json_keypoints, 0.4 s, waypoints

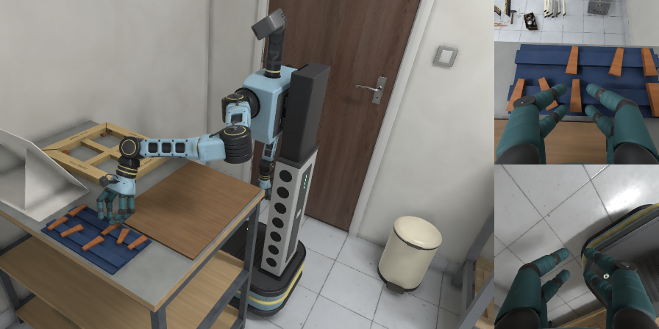R 149 -281 373, 0 0 -100, -83 56 0, 20, tips 19 -18 131, 19 18 131, -19 18 131, -19 -18 131. L 192 722 901, -1 53 -85, 100 2 0, 26, tips 19 21 131, 19 -21 131, -19 -21 131, -19 21 131. Base. Camera -518 1255 1634, 39 -75 -53, -86 -50 8
{"right": {"points": [149.7, -280.7, 493.3, 165.7, -291.7, 373.2, 132.8, -269.5, 373.3], "thumb": [18.6, -17.9, 131.3], "index": [18.6, 18.0, 131.3], "middle": [-18.6, 18.0, 131.3], "ring": [-18.6, -18.0, 131.3]}, "left": {"points": [193.0, 658.4, 1002.8, 214.8, 722.8, 901.3, 168.6, 721.8, 901.2], "thumb": [18.6, 21.4, 131.0], "index": [18.6, -21.0, 130.8], "middle": [-18.6, -21.4, 130.9], "ring": [-18.6, 21.3, 131.3]}, "base": [0.0, 0.0, 0.000]}

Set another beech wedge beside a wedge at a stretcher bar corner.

{"right": {"points": [149.7, -280.7, 493.3, 165.8, -291.7, 373.2, 132.8, -269.4, 373.4], "thumb": [18.6, -18.0, 131.3], "index": [18.6, 18.0, 131.5], "middle": [-18.6, 18.0, 131.5], "ring": [-18.6, -18.0, 131.5]}, "left": {"points": [192.5, 658.7, 984.5, 214.3, 723.0, 882.9, 167.7, 721.9, 882.8], "thumb": [18.6, 21.6, 131.0], "index": [18.6, -21.4, 130.8], "middle": [-18.6, -22.0, 130.8], "ring": [-18.6, 21.6, 131.2]}, "base": [-0.1, 0.0, 0.000]}
